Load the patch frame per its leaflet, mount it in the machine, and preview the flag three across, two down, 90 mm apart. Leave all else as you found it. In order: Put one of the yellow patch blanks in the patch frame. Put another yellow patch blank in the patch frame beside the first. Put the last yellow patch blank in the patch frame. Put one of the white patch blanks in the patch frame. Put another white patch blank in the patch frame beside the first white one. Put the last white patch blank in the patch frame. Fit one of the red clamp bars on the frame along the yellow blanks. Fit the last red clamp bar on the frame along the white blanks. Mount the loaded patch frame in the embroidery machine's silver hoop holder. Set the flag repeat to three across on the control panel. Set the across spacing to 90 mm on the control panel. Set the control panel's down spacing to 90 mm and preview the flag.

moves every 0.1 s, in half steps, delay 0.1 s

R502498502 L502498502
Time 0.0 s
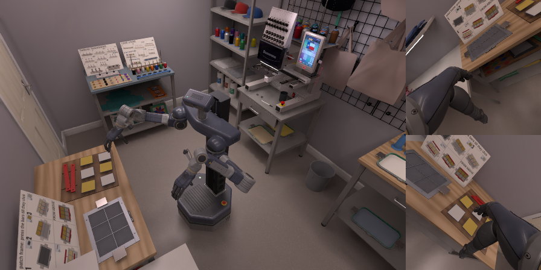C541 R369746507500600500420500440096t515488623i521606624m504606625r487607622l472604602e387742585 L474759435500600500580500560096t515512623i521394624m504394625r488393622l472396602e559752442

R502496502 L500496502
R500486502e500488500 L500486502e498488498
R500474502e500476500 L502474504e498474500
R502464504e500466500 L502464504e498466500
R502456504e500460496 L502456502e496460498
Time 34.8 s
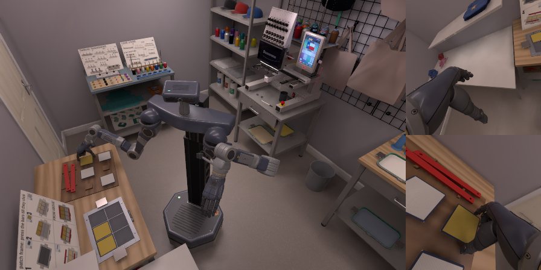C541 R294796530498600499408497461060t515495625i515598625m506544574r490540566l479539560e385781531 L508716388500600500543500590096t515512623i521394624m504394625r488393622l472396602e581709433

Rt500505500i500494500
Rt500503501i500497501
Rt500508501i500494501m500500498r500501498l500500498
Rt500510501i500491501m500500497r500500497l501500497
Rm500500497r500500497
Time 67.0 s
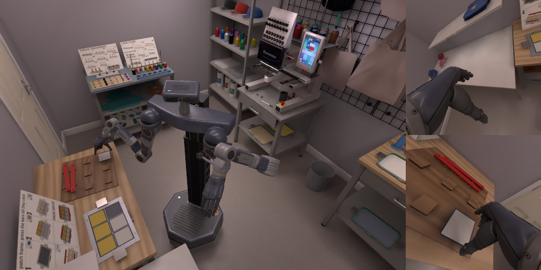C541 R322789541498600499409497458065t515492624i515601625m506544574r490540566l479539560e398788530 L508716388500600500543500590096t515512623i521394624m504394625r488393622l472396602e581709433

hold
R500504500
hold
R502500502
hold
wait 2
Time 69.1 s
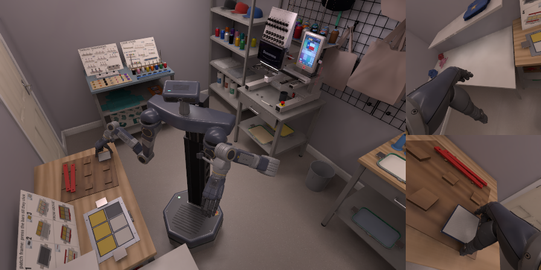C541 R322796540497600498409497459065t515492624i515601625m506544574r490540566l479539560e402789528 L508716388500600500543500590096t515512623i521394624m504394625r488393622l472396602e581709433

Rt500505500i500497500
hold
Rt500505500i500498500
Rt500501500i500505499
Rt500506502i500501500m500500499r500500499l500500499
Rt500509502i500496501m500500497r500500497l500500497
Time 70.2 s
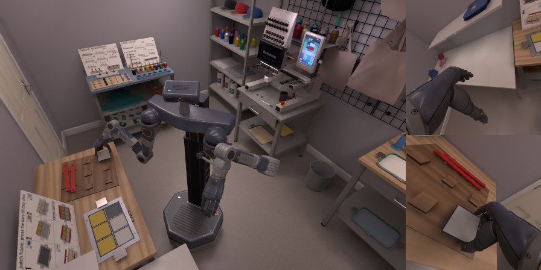C541 R322792539497600499409497459056t515499625i515597626m506544569r490540562l479540556e400788529 L508716388500600500543500590096t515512623i521394624m504394625r488393622l472396602e581709433

R531478431504496500500i500493501m500500497r500500497l500500498
R540492412504496498500
R544498406504496498500t500508501m500500497r500501498l500501498
R544500408
R542500410502498500500
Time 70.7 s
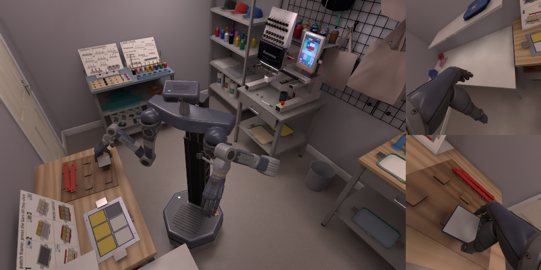C541 R332787518498600502410499456056t515499624i515596626m506544565r491540558l479540553e406790524 L508716388500600500543500590096t515512623i521394624m504394625r488393622l472396602e581709433

R540500410504496500500m500501498r499501499l500501499
R540502408504496500500
R542502408502496500500
R542500408502496498500r500501499
R540500408504496498500
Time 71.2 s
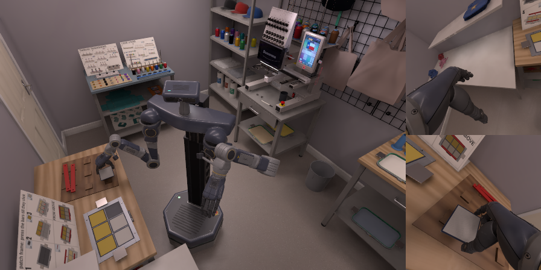C541 R343788492497600506412500453056t515500625i515597626m506545562r490541557l478542552e415792520 L509716388500600500543500590096t515512623i521394624m504394625r488393622l472396602e581709433

R540500408
R542502410502496500500e478498495
R542502410504496500500e468496491
R540500410
R540500408502496498500
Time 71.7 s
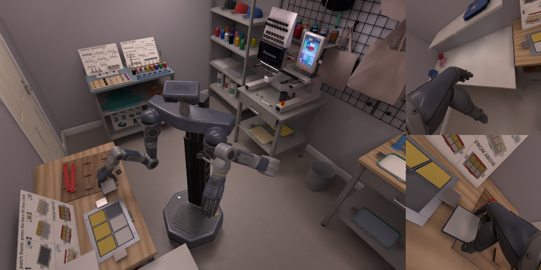C541 R355788466497599510413502451056t515500625i515597626m506545562r490542556l478542551e411792518 L509716388500600500543500590096t515512623i521394624m504394625r488393622l472396602e581709433

R540502408504496498500
R540500408504496500500
R538500416
R533502431502498500500
R524506449
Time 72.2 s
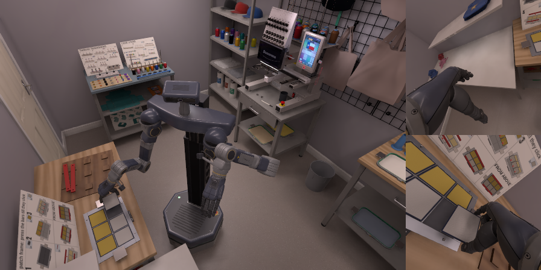C541 R366788439497599514415504448056t515500625i515597626m506545562r490542556l478542551e399787504 L509716388500600500543500590096t515512623i521394624m504394625r488393622l472396602e581709433

R513512469500498498500
R507516484
R502512496
R500506502
R500502502
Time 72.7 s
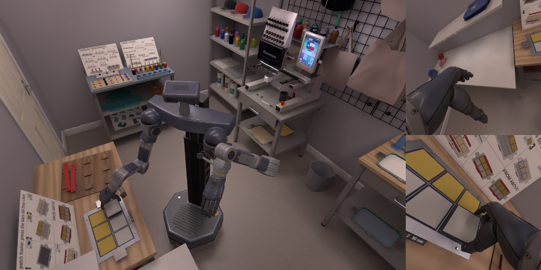C541 R369792434497599514415505447056t515500625i515597626m506545562r490542556l478542551e398786502 L509716388500600500543500590096t515512623i521394624m504394625r488393622l472396602e581709433

hold
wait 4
R498498504
hold
hold
hold
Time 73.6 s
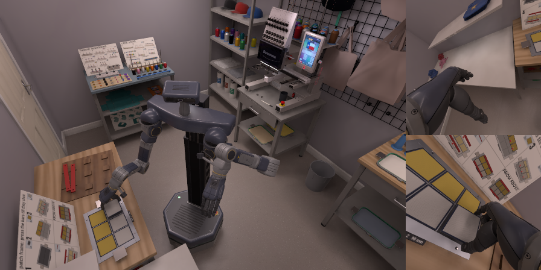C541 R368792434498599514415505447056t515500625i515597626m506545562r490542556l478542551e399786503 L509716388500600500543500590096t515512623i521394624m504394625r488393622l472396602e581709433

R500506504498500500500
R502510504496500500500
R502512504496500500500
R500514502
R500512502498502500500
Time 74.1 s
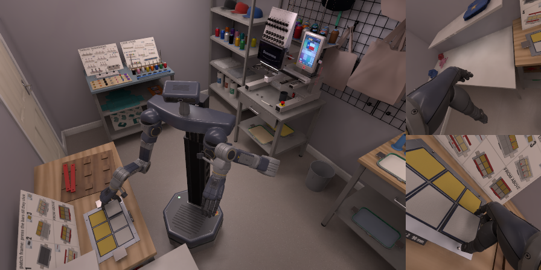C541 R369795434498599512415504447056t515500625i515597626m506545562r490542556l478542551e401788505 L509716388500600500543500590096t515512623i521394624m504394625r488393622l472396602e581709433

R500506502
R498502500
R498500498
R498498496
hold
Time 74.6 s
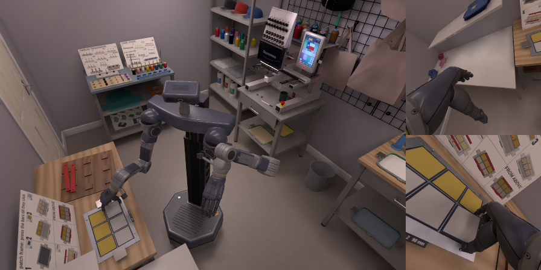C541 R369796433498599511415504448056t515500625i515597626m506545562r490542556l478542551e401788505 L509716388500600500543500590096t515512623i521394624m504394625r488393622l472396602e581709433

R500500500
hold
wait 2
Rt501504501i500496501
Rt501500500i500499500
Rt500499500i500502500
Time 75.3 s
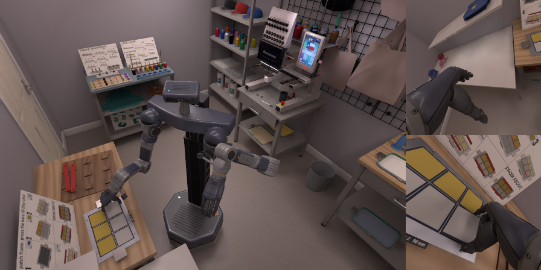C541 R369796433498599511415504448057t514499625i515597626m506545562r490542556l478542551e401788505 L509716388500600500543500590096t515512623i521394624m504394625r488393622l472396602e581709433

Rt500498500i500503500
Rt500497500i500503499
Rt500495500m500500501r500500501l500500501
Rm500499506r500500503
Ri500504499m500500507r500499503l501498505
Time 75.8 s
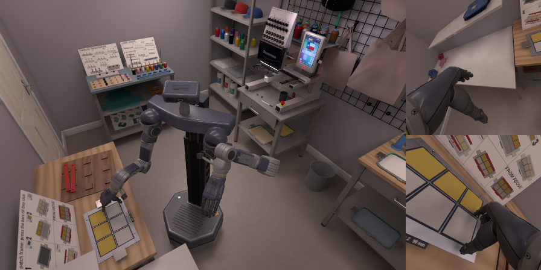C541 R369796433498599511415504448062t514493624i515597626m506545563r490542557l478542552e401788505 L509716388500600500543500590096t515512623i521394624m504394625r488393622l472396602e581709433

R498492502i500505499m500500506r500498507l500499503
R498480504t501499500m500500506l500499502
R492472510496498500500l501498503
R477468521488498497500m500499503r500500502
R471474527486498497500r500500502l500500504
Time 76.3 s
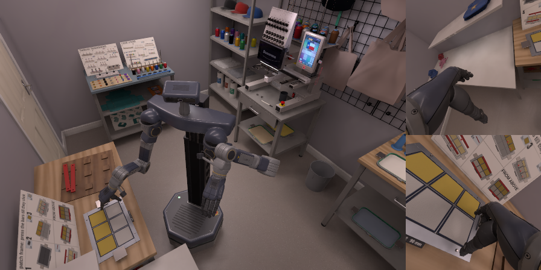C541 R367791434498600509415503447065t515492624i515600626m506544573r490540564l479539557e400787504 L509716388500600500543500590096t515512623i521394624m504394625r488393622l472396602e581709433

R475484523488498497500m500500501l500500501
R481492515492498498500l500501501
R490498510496498500500
R496500506498500500500
R498500504
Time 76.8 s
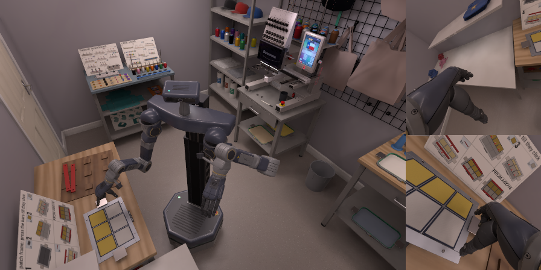C541 R362788438499600500416500446065t515492624i515600626m506544574r490540566l479539559e401788508 L509716388500600500543500590096t515512623i521394624m504394625r488393622l472396602e581709433

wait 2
Ri501502499m500500501
Rt500499500i503503500m499501512
R500500502498500500500t500498499i505505499m498514535
Rt500497499i507506499m499537546
Ri506504499m501557536
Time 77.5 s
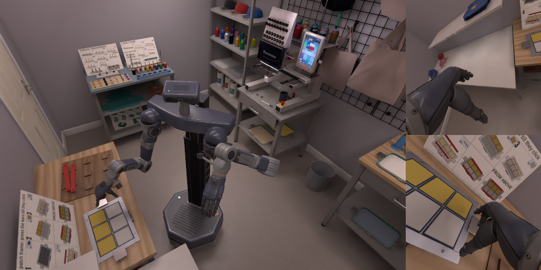C541 R362788438500600500416500446068t515490624i518602625m505545590r490540566l479539559e401789508 L509716388500600500543500590096t515512623i521394624m504394625r488393622l472396602e581709433

Rm502548516
Rm501527502
Rt500499500m500510499
hold
hold
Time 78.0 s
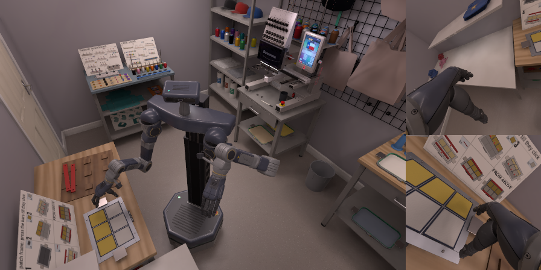C541 R362788438500600500416500446096t515488623i524606624m506605625r490540566l479539559e402789508 L509716388500600500543500590096t515512623i521394624m504394625r488393622l472396602e581709433

R483498515t500513501i500492501m500491500
R463498528500502500500t500514501i500488501m500488500e491498512
R444498539500504500500t500514501i500489500m500488500e489498516
R430500549500504500500i500494499m500488500e489498516
R419500558500506500500i500492499m500488500
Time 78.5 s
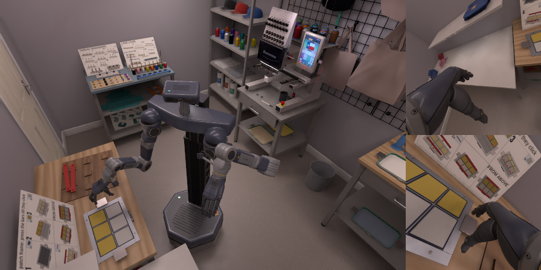C541 R352788444500600500415500447075t515503627i524593626m506593625r490540566l479539559e400788511 L509716388500600500543500590096t515512623i521394624m504394625r488393622l472396602e581709433

R413500562500506500500t500502498i500489500m500488500
R411500562500506500500t500508499i500489500m500488500
R411498562498506500500t500511500i500488500m500489500
R413498564500506500500t500511500i500490500m500495500
R413500564500506502500t500510500i500495500m500497500
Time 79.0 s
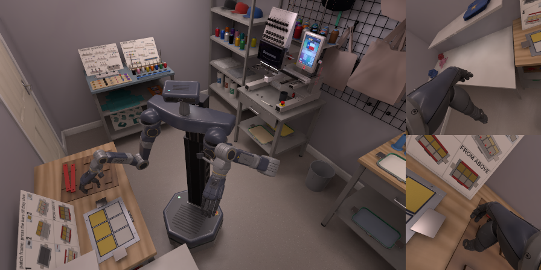C541 R328788461501600500412500452048t515513624i524577626m506574625r490540566l479539559e393786514 L509716388500600500543500590096t515512623i521394624m504394625r488393622l472396602e581709433

R411500562500506502500t500501500m500498500
R411500562500506500500t500504499i500497499m500495499r500501498l500500499
R413498562500506500500t500499500i500499500m500499500r500501500l500500501e457476518
R415498560500506502500t500505500i500497500m500499500r500500499l500500499
R427500553500506502500t500502500i500501500m500502500r500500501l500500501
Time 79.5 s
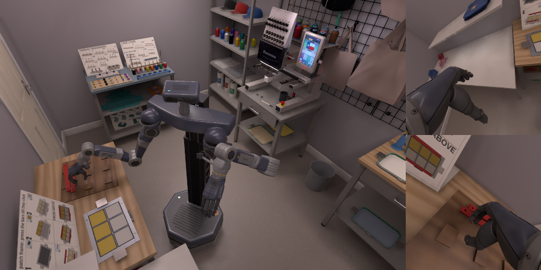C541 R306788477501600500410501457037t515519624i524572625m506570625r490541565l479539559e385782517 L508716388500600500543500590096t515512623i521394624m504394625r488393622l472396602e581709433

R442500543t500504500i500499500m501500500
R456500532500504502500t499500500i500501500m500501500
R471502521t500499500m500501500
R485504513t500499500
R494504508
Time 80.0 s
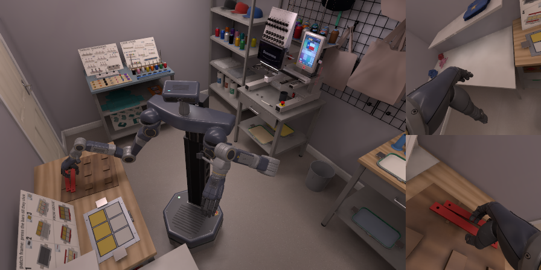C541 R290789488500600500408500460036t515521624i524572625m506572625r490541566l478539560e377776520 L508716388500600500543500590096t515512623i521394624m504394625r488393622l472396602e581709433

hold
hold
hold
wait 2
R502498500
R504498498
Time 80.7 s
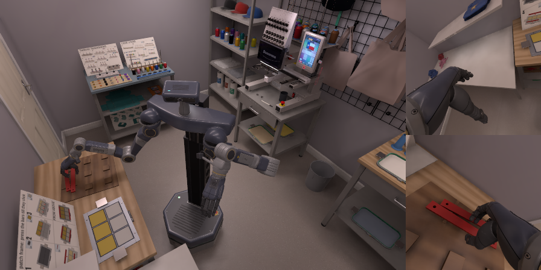C541 R290790488500600500408500460036t515521624i524572625m506573625r490541566l478539560e377776520 L508716388500600500543500590096t515512623i521394624m504394625r488393622l472396602e581709433

hold
hold
hold
R502510502
R502520500
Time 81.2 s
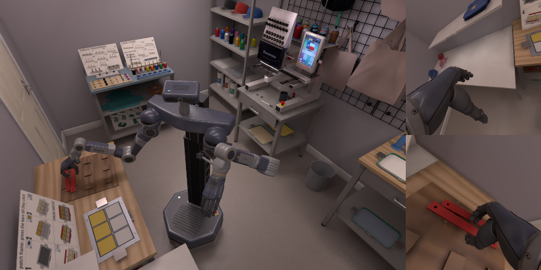C541 R290790488500600500408500460036t515521624i524572625m506573625r490541566l478539560e377776520 L508716388500600500543500590096t515512623i521394624m504394625r488393622l472396602e581709433

R502520500
R502514502
R504508504
R506506504
R508508504
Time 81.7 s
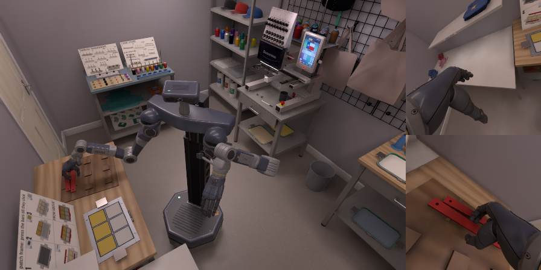C541 R291794488500600500408500460036t515521624i524572625m506573625r490541566l478539560e380778520 L508716388500600500543500590096t515512623i521394624m504394625r488393622l472396602e581709433

R508510504
R504506502
hold
hold
Rt500505500i500495500m500496500
hold
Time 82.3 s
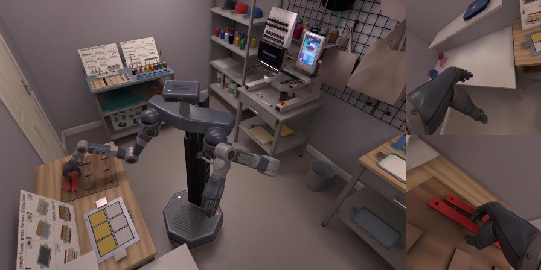C541 R292795488499600500408499460034t515522624i524571625m506571625r490541566l478539560e381779520 L509716388500600500543500590096t515512623i521394624m504394625r488393622l472396602e581709433

Ri500495500m500496500
Rt500504500i500495500m500496500
Ri500495500m500496500
Rt500504500i500495500m500496500
Rt500499500i500500499m500496500
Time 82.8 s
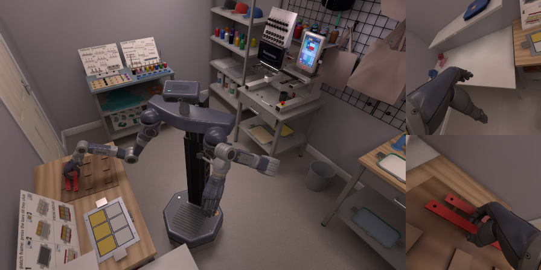C541 R292796488500600500408499460023t515527624i524565626m506566625r490541566l478539560e381779520 L508716388500600500543500590096t515512623i521394624m504394625r488393622l472396602e581709433

Rt500501499i500499499m500501500
Rt501509498i499495499m500498499r500500499l500500499
Rt502518495i499491498m500494497r500500497l501500497
Rt502522493i498489497m500491496
Rt502520494r500500497l501501497
R500494502i498489497r500500497l501500498
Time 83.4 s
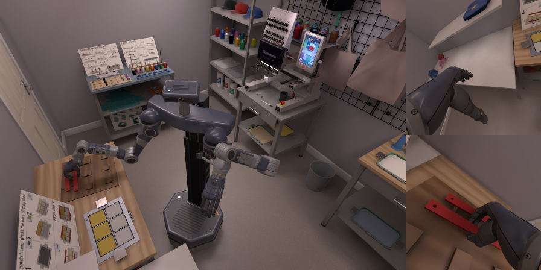C541 R292796488500600500408500460020t515529624i524564625m506565624r490540563l479539557e381779520 L508716388500600500543500590096t515512623i521394624m504394625r488393622l472396602e581709433

R500486502l500500498
R504472496r500500497l500500498
R513458485
R526460463500498500500r500501497l500501498
R541476436500496500500
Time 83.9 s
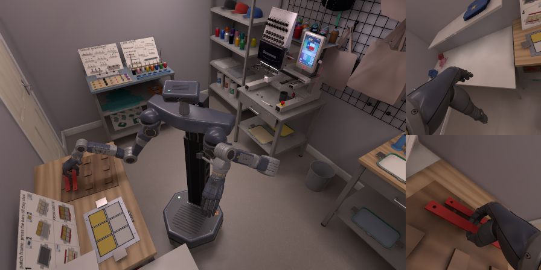C541 R293789485500600500408499460020t515529624i523564626m506564624r490540559l479540554e379778518 L508716388500600500543500590096t515512623i521394624m504394625r488393622l472396602e581709433

R552492418500496500500r500501498l500501498
R556498414500496500500
R558500415500496498500r499501498l500501498e511506478
R556500414500496498500
R554500414500496500500
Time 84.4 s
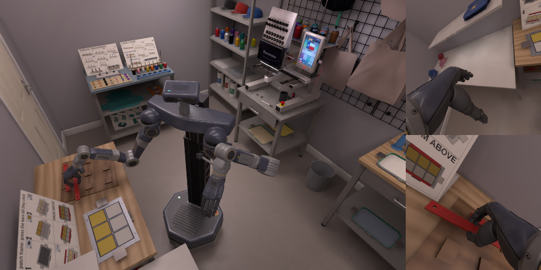C541 R306787465500600500410500457020t515529624i523564626m506564624r490542557l478541552e382780513 L508716388500600500543500590096t515512623i521394624m504394625r488393622l472396602e581709433

R556500414498496500500
R556500414498494500500
R556500416500494500500
R554500416500496500500
R554500414500496500500
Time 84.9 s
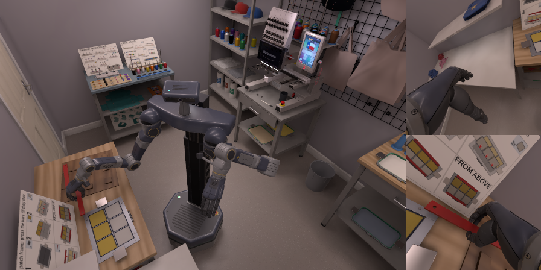C541 R323788438500600500412500452020t515529624i523564626m506564624r490542556l478542551e385779502 L508716388500600500543500590096t515512623i521394624m504394625r488393622l472396602e581709433

R554498414500496500500
R556498414498496500500e496482460
R556500414498496500500
R554500416500496500500
R554500416500496500500
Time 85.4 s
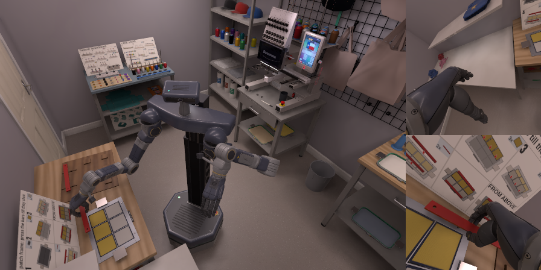C541 R336788415500600500414500449020t515529624i523564626m506564624r490542556l478542551e384775493 L509716388500600500543500590096t515512623i521394624m504394625r488393622l472396602e581709433

R554500414498496500500
R550502422498496500500
R541506438500496500500
R530514457
R517520477
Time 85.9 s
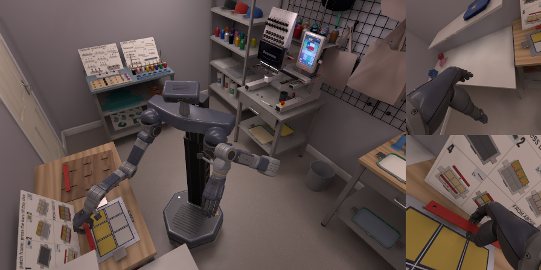C541 R350789393500600500416500446020t515529624i523564626m506564624r490542556l478542551e387769479 L509716388500600500543500590096t515512623i521394624m504394625r488393622l472396602e581709433

R506520492
R500514500
R498506502
R500502504
hold
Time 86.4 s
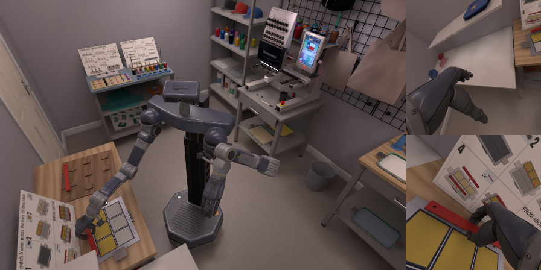C541 R353794389500600500416500446020t515529624i523564626m506564624r490542556l478542551e388769477 L509716388500600500543500590096t515512623i521394624m504394625r488393622l472396602e581709433

hold
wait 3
R498500504
hold
hold
hold
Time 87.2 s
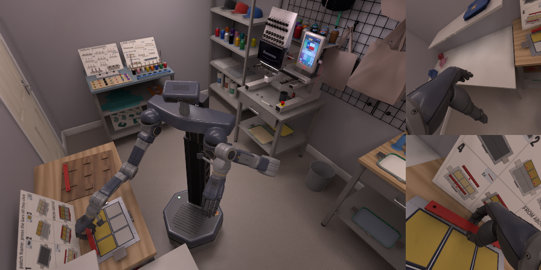C541 R352794390500600500416500446020t515529624i523564626m506564624r490542556l478542551e388769478 L509716388500600500543500590096t515512623i521394624m504394625r488393622l472396602e581709433

R500500504494502496500
R500504504490502494500
R498504504492502496500
R498502502
hold
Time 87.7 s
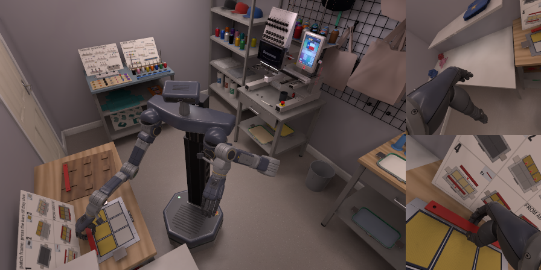C541 R352795390503600495415500447020t515529624i523564626m506564624r490542556l478542551e389770479 L509716388500600500543500590096t515512623i521394624m504394625r488393622l472396602e581709433

hold
hold
R502502502
R504506502
R504506502
R504504502
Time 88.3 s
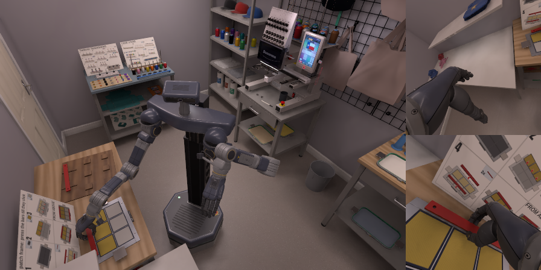C541 R353796390503600495415500447020t515529624i523564626m506564624r490542556l478542551e389771480 L509716388500600500543500590096t515512623i521394624m504394625r488393622l472396602e581709433

R504502504
hold
R502500504
R502500504
hold
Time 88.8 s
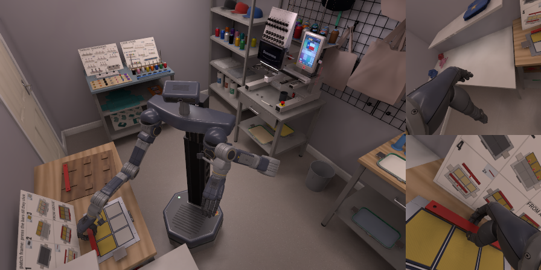C541 R354797390503600495415500447020t515529624i523564626m506564624r490542556l478542551e390771480 L509716388500600500543500590096t515512623i521394624m504394625r488393622l472396602e581709433

R500500502
R498502502
R496500500
R498498502
hold
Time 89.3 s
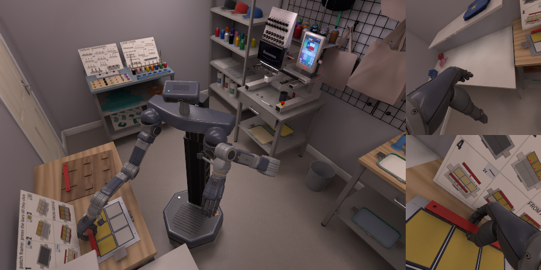C541 R353797390503600495415500447020t515529624i523564626m506564624r490542556l478542551e390771480 L509716388500600500543500590096t515512623i521394624m504394625r488393622l472396602e581709433

hold
Rt501515496i499491497m499494498r500501500
Rt500505499i500497499m500498500
Rt500499500i500501500m500501500r500499500
Rt500498500i500502500m500502500r500499500
Rt500497500i500503500m500503500
Rt500497500i500504500m500504500
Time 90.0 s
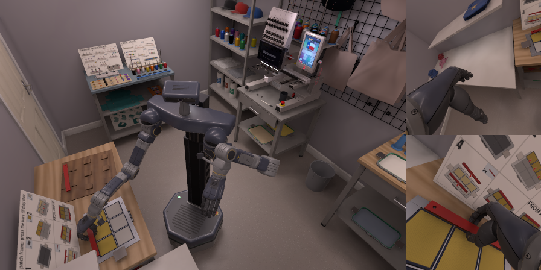C541 R353797390503600495415500447024t515527624i524566626m506566625r490542556l478542551e390771480 L509716388500600500543500590096t515512623i521394624m504394625r488393622l472396602e581709433

Rt500497500m500502500
Ri500504500r500500502l500499501
Ri500502500m500501500r500501504l500498503
R500492502r500499505l501498506
R502486504r500499503
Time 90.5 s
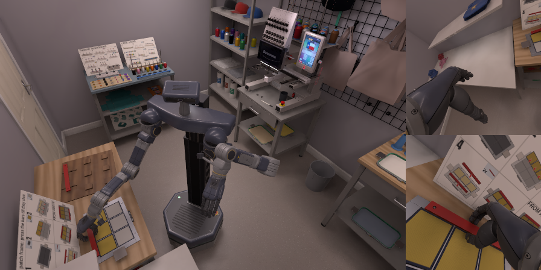C541 R353797390503600495415500447031t515524624i524571626m506569625r490542558l478541552e390771480 L509716388500600500543500590096t515512623i521394624m504394625r488393622l472396602e581709433

R506480506502498500500r500498504
R512480509504498502500r500498503l500500502
R519488513504498504500m500500501r500499503l500500502
R523498515506498504500r500500502
R517506513506498502500l500500502
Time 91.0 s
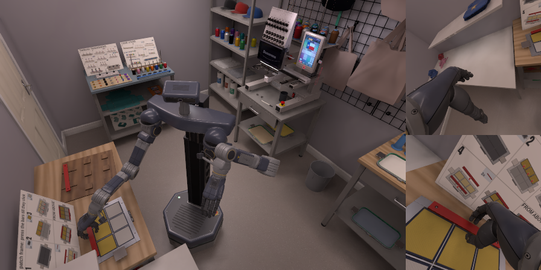C541 R357793392501600498416500446032t515524624i524571626m506570625r490539564l478539558e390772480 L509716388500600500543500590096t515512623i521394624m504394625r488393622l472396602e581709433

R508510508r500501501
R502512504r500501501
R500512502
R500514502m500501500
R502520504
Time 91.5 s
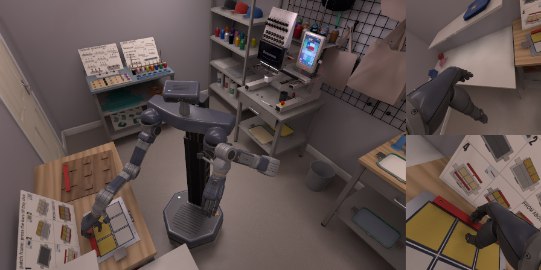C541 R358794393500600499416499445031t515524624i524570625m506569625r490540566l478539560e391773481 L509716388500600500543500590096t515512623i521394624m504394625r488393622l472396602e581709433

R502524504i500501500
R500528504m500502500
R500530504m501503501e496502506
R502532504
R502532506i501503501m501504502
